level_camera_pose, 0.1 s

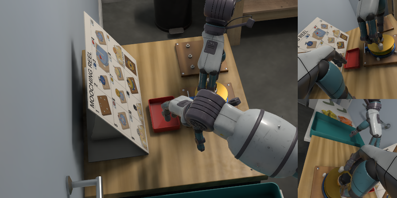R 124 1195 1067, 0 100 0, -41 0 -91, 45, tips 22 25 153, 34 91 155, 9 91 154. L 33 1189 881, 0 100 0, 55 0 -83, 119, tips 21 14 152, 30 -129 154, 5 -130 154. Camera 1311, -5 76 65, 100 6 0
R531799517500600500459500409045t500500500i500500500m500500500 L508797470500600500555500417119t500500500i500500500m500500500

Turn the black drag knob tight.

R531799517500600500459500409036t500505500i500495500m500496500 Lt501500500
